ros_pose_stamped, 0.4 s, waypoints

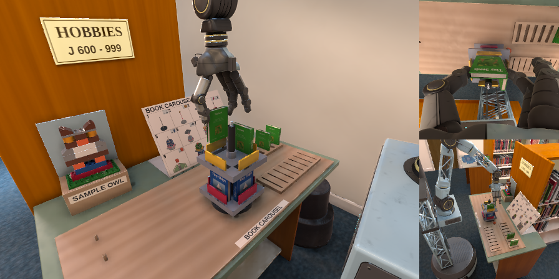R 560 2 306, 0 0 -100, -14 -99 0, 69, tips 0 -49 176, 30 97 176, 0 44 178, -30 96 176. Camera 182 450 499, 62 -66 -43, -74 -67 -5
pose: {position: {x: 0.5603, y: 0.0022, z: 0.3063}, orientation: {x: 0.998, y: -0.070, z: -0.002, w: 0.000}}
gripper: {position: 0.0695}
thumb: {thumb_x: 0.0000, thumb_y: -0.0486, thumb_z: 0.1756}
index: {index_x: 0.0303, index_y: 0.0973, index_z: 0.1757}
middle: {middle_x: 0.0000, middle_y: 0.0442, middle_z: 0.1776}
ring: {ring_x: -0.0303, ring_y: 0.0959, ring_z: 0.1761}

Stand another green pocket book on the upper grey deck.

pose: {position: {x: 0.5607, y: 0.0053, z: 0.2958}, orientation: {x: 0.998, y: -0.065, z: -0.005, w: -0.004}}
gripper: {position: 0.0546}
thumb: {thumb_x: 0.0000, thumb_y: -0.0274, thumb_z: 0.1718}
index: {index_x: 0.0303, index_y: 0.0969, index_z: 0.1758}
middle: {middle_x: 0.0000, middle_y: 0.0132, middle_z: 0.1697}
ring: {ring_x: -0.0303, ring_y: 0.0955, ring_z: 0.1763}
